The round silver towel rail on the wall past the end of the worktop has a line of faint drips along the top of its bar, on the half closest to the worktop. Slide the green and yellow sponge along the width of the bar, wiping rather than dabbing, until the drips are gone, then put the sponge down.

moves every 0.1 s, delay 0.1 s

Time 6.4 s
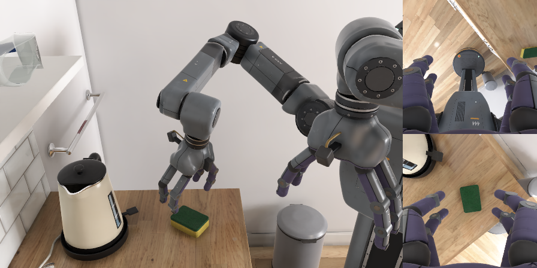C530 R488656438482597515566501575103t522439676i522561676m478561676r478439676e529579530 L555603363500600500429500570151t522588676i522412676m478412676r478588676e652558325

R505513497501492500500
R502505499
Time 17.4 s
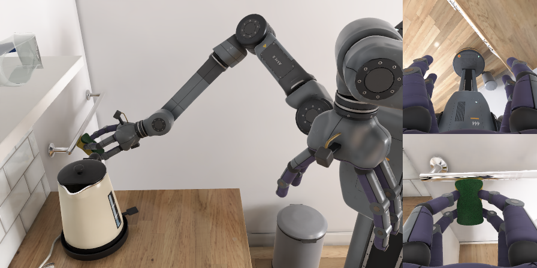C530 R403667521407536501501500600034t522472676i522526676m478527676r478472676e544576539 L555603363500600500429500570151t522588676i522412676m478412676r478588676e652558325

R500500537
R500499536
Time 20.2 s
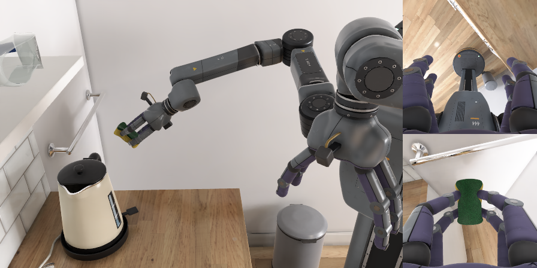C530 R436660526423563512521507597030t522474676i522524676m478526676r478474676e583592555 L555603363500600500429500570151t522588676i522412676m478412676r478588676e652558325

R525494453496506487500i500489497e486490497
R524494453496506488500t500507498r500512497e481491496
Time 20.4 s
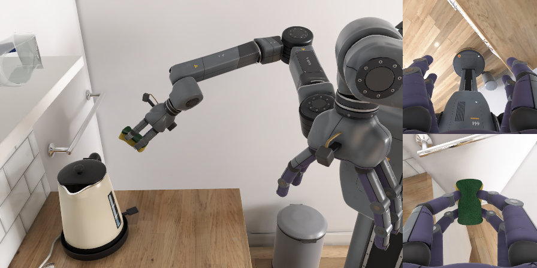C530 R443659517430570514527508596029t522475675i522523675m478525676r478474676e581590555 L555603363500600500429500570151t522588676i522412676m478412676r478588676e652558325

R524495453496507488500m500488497e476494496
R525496453496507488500e472497496
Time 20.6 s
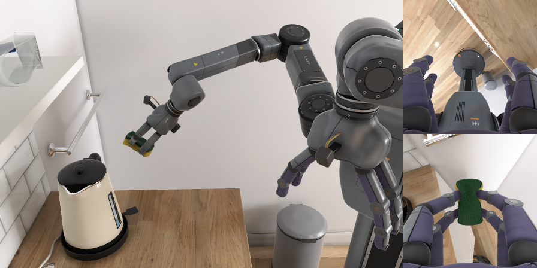C530 R448657506437576515533508594029t522475675i522523675m478525676r478475676e578588554 L555603363500600500429500570151t522588676i522412676m478412676r478588676e652558325

R524497453496507488500
R524499453496507487500
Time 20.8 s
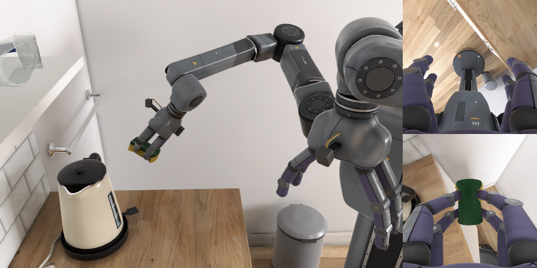C530 R454657496445582516538507592028t522475675i522523675m478525676r478475676e573588553 L555603363500600500429500570151t522588676i522412676m478412676r478588676e652558325

R524500453496507487500
R524501453496507488500e461499489
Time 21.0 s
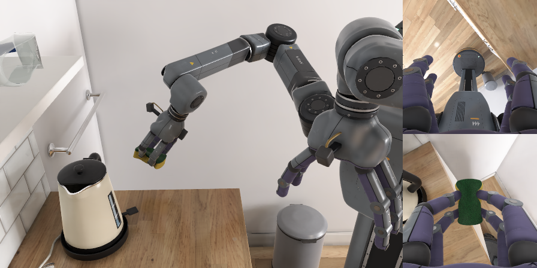C530 R460656486454587517544506590028t522475675i522523675m478524676r478475676e565587552 L555603363500600500429500570151t522588676i522412676m478412676r478588676e652558325

R525502453496507488500e460501487
R525503453496507488500e458509487
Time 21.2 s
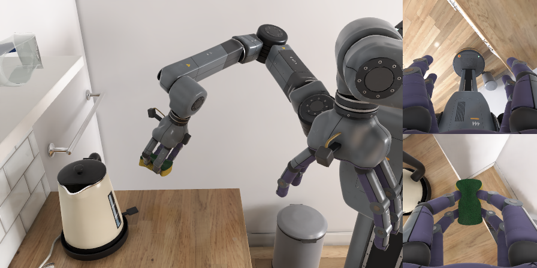C530 R466657476462591517549504587028t522475675i522523675m478524676r478475676e557587550 L555603363500600500429500570151t522588676i522412676m478412676r478588676e652558325

R525505454496507488500e457516487
R525508455496505490500
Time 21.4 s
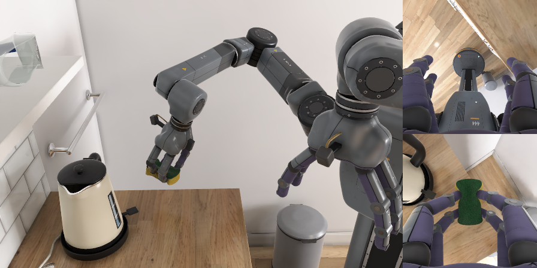C530 R472657466471595516554502584028t522475675i522523675m478524676r478475676e548588547 L555603363500600500429500570151t522588676i522412676m478412676r478588676e652558325

R526511456498503494500
R527516458499502497500
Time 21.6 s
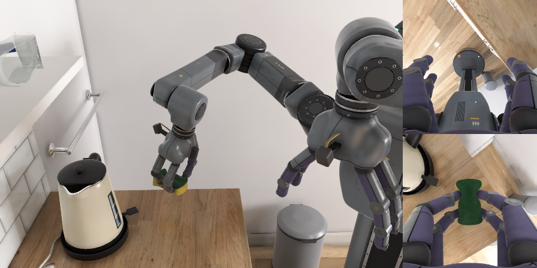C530 R478660456478597514557501582028t522475675i522523675m478524676r478475676e539593543 L555603363500600500429500570151t522588676i522412676m478412676r478588676e652558325

R526521460
R521524468
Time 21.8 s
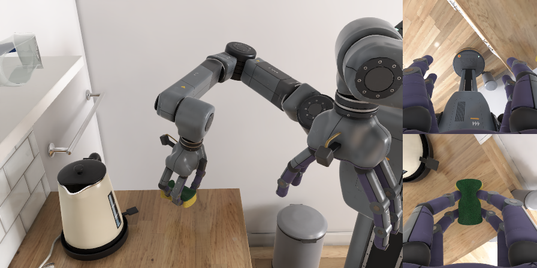C530 R484664446480597514558500581028t522475675i522523675m478524676r478475676e530598539 L555603363500600500429500570151t522588676i522412676m478412676r478588676e652558325

R515525478
R509522487t500505499i500493498m500492498r500508498
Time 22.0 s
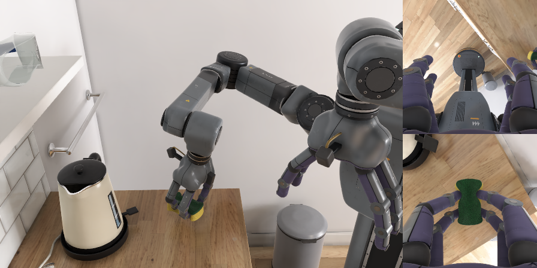C530 R488669440480597514558500581028t522475675i522523675m478524676r478475676e523604535 L555603363500600500429500570151t522588676i522412676m478412676r478588676e652558325

R505518494t500503500i500496499m500495499r500505499
R503512497
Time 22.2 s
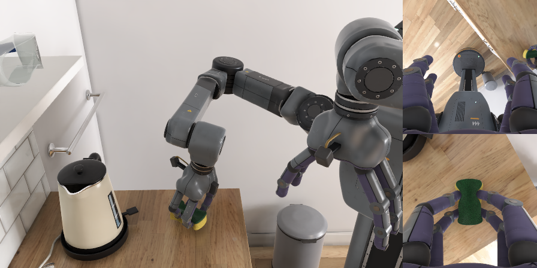C530 R490674438480597514558500581029t522474676i522523676m478525676r478474676e520607533 L555603363500600500429500570151t522588676i522412676m478412676r478588676e652558325

R501507499t500504499m500494498
R500504500
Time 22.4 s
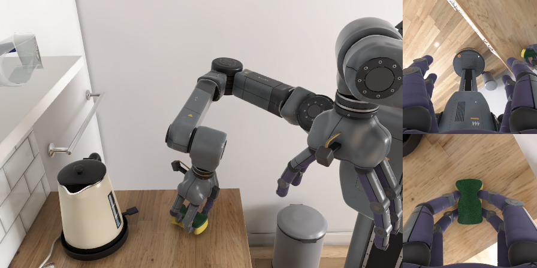C530 R490676437480597514558500581033t522473677i522525676m478527677r478472677e520608533 L555603363500600500429500570151t522588676i522412676m478412676r478588676e652558325

hold
hold
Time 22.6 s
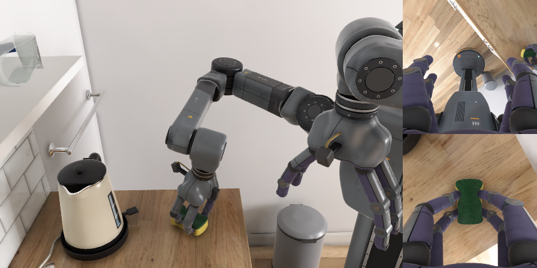C530 R490677437480597514558500581033t522473677i522525676m478527677r478472677e520608532 L555603363500600500429500570151t522588676i522412676m478412676r478588676e652558325

hold
Rt500502499i500497499m500496499r500504499
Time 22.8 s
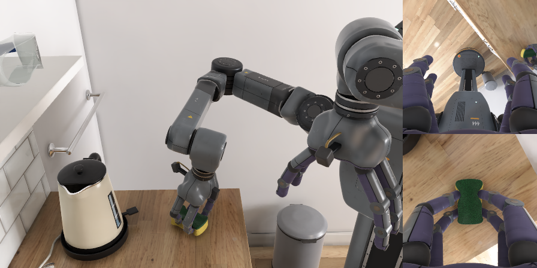C530 R490677437480597514558500581033t522473677i522526676m478527677r478472677e520608533 L555603363500600500429500570151t522588676i522412676m478412676r478588676e652558325

Rt500490500i500510500m500509500r500491500
Rt500478500i500523500m500522500r500479500
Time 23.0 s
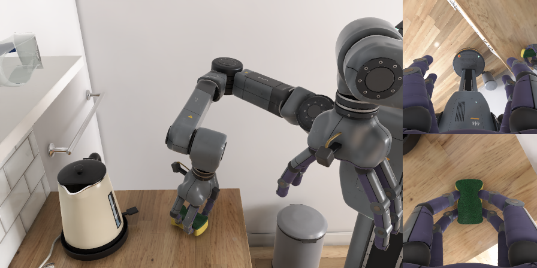C530 R490677437480597514558500581036t522471677i522527676m478529677r478471677e520608533 L555603363500600500429500570151t522588676i522412676m478412676r478588676e652558325

Rt500477499i500525499m500523499r500477499
Rt500481498i500522498m500520498r500480498
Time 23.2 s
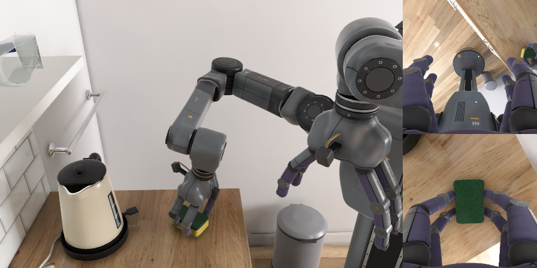C530 R490677437480597514558500581063t522457677i522540677m478541677r478459677e520608533 L555603363500600500429500570151t522588676i522412676m478412676r478588676e652558325

Rt500492499i500510499m500510499r500490499
Rt500499500i500503500m500503500r500497500
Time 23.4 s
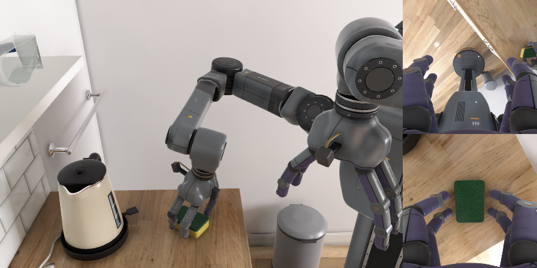C530 R490677437480597514558500581088t522446676i522553676m478553676r478447676e520608533 L555603363500600500429500570151t522588676i522412676m478412676r478588676e652558325

Rm500499500r500501500
R500494500
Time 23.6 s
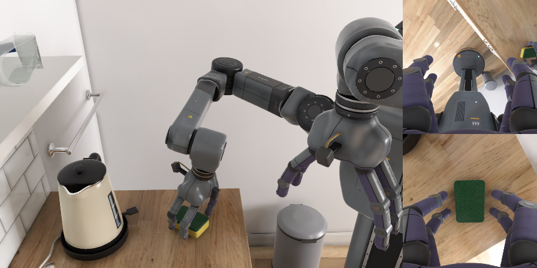C530 R490677437480597514558500581089t522446676i522555676m478555676r478445676e520608533 L555603363500600500429500570151t522588676i522412676m478412676r478588676e652558325

R500484500
R500472500
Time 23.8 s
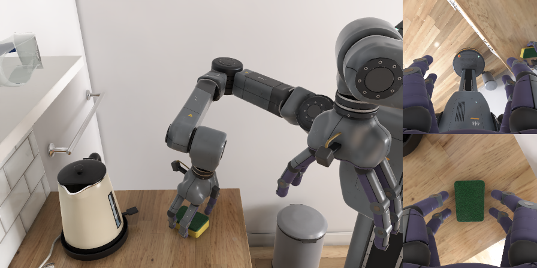C530 R490675437480597514558500581088t522446676i522554676m478554676r478446676e520608533 L555603363500600500429500570151t522588676i522412676m478412676r478588676e652558325

R501461500
R501456500
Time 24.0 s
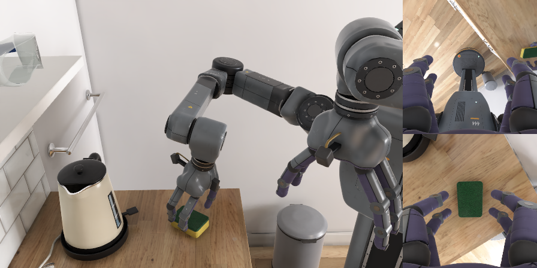C530 R490668437480597514558500581088t522447676i522554676m478554676r478446676e520608533 L555603363500600500429500570151t522588676i522412676m478412676r478588676e652558325

R500457500
R500469500
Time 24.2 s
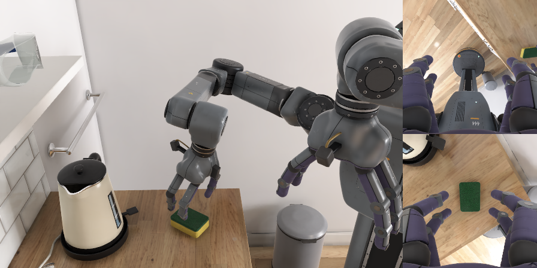C530 R490658437480597514558501581088t522447676i522554676m478554676r478446676e519608532 L555603363500600500429500570151t522588676i522412676m478412676r478588676e652558325

R500487500
hold
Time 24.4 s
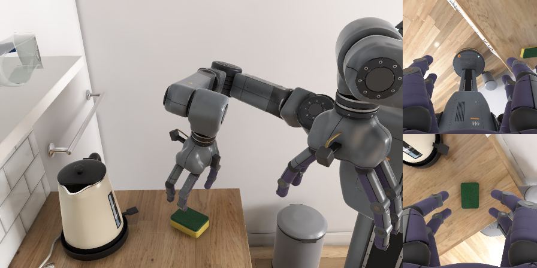C530 R491652437480597514558501581088t522447676i522554676m478554676r478446676e518610531 L555603363500600500429500570151t522588676i522412676m478412676r478588676e652558325

hold
hold
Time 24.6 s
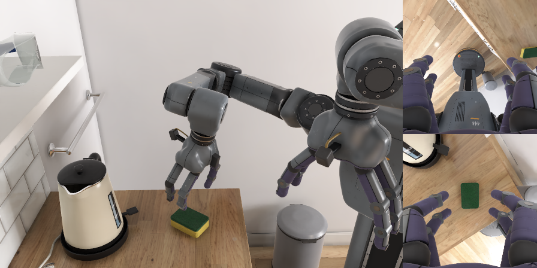C530 R490652437480597514558500581088t522447676i522554676m478554676r478446676e518611531 L555603363500600500429500570151t522588676i522412676m478412676r478588676e652558325

hold
hold
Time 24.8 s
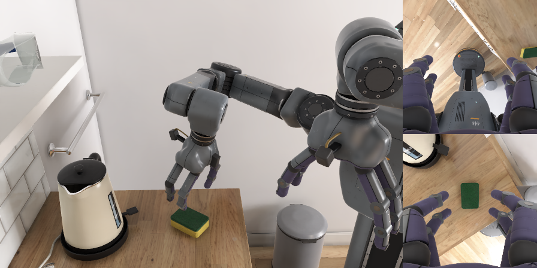C530 R490652437480597514558500581088t522447676i522554676m478554676r478446676e518611531 L555603363500600500429500570151t522588676i522412676m478412676r478588676e652558325

hold
hold
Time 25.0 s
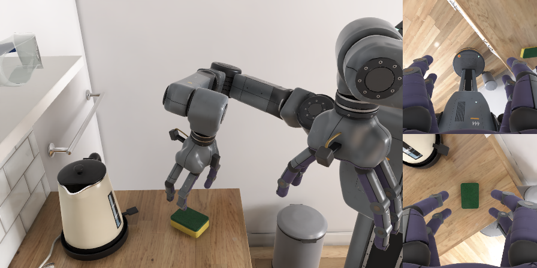C530 R490652437480597514558500581088t522447676i522554676m478554676r478446676e518611531 L555603363500600500429500570151t522588676i522412676m478412676r478588676e652558325

hold
hold
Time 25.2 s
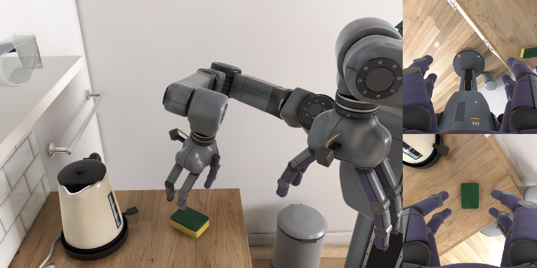C530 R490652437480597514558500581088t522447676i522554676m478554676r478446676e517611531 L555603363500600500429500570151t522588676i522412676m478412676r478588676e652558325

hold
hold
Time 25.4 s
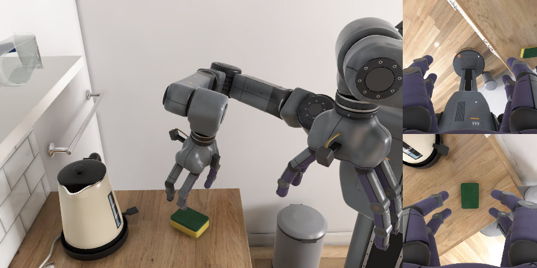C530 R490652437480597514558500581088t522447676i522554676m478554676r478446676e517611531 L555603363500600500429500570151t522588676i522412676m478412676r478588676e652558325

hold
hold
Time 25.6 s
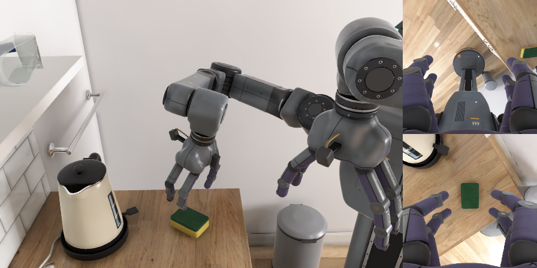C530 R490652437480597514558500581088t522447676i522554676m478554676r478446676e517611531 L555603363500600500429500570151t522588676i522412676m478412676r478588676e652558325

hold
hold
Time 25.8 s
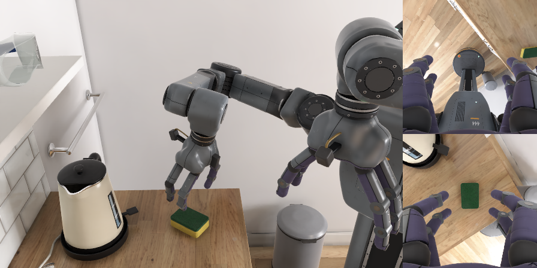C530 R490652437480597514558500581088t522447676i522554676m478554676r478446676e517611531 L555603363500600500429500570151t522588676i522412676m478412676r478588676e652558325

done
